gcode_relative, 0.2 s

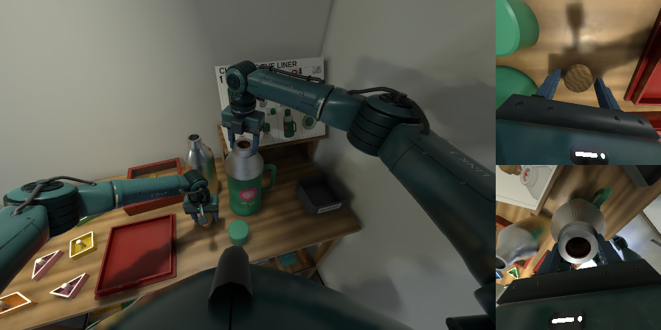R 563 -21 307, 0 0 -100, -44 -90 0, 64. L 475 127 43, 0 -1 -100, 0 100 -1, 64. Base. Camera 108 -5 679, 71 -4 -70, -6 -100 0

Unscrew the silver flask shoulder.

T1 G91 G1 X-0.1 Y0.6 Z0.1 A0.0 B0.5 C19.5 S49.6
